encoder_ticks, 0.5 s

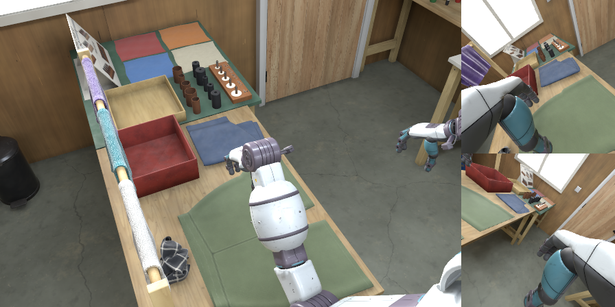R joints 30 66 -19 138 38 -79 54, 533 -307 211, 1 0 -100, 100 -4 1, 91, tips 22 2 153, 30 114 155, 6 114 154. L joints 53 14 -10 103 14 -94 11, 791 212 217, 1 0 -100, -100 4 -1, 91, tips 22 -2 153, 30 -114 155, 6 -114 154. Torso joints 495. Base. Camera 65 724 1221, 60 -38 -71, -57 -82 -4
2389,2804,1834,3621,2477,1150,2664,91,22,2,153,30,114,155,6,114,154,2650,2212,1936,3215,2212,976,2172,91,22,-2,153,30,-114,155,6,-114,154,495,0,0,2048

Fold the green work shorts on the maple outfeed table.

2469,2633,1691,3682,2327,960,2720,52,22,22,153,30,92,155,6,93,154,2558,2279,2012,3303,2296,971,2122,52,22,-22,153,30,-92,155,6,-93,154,495,0,0,2048
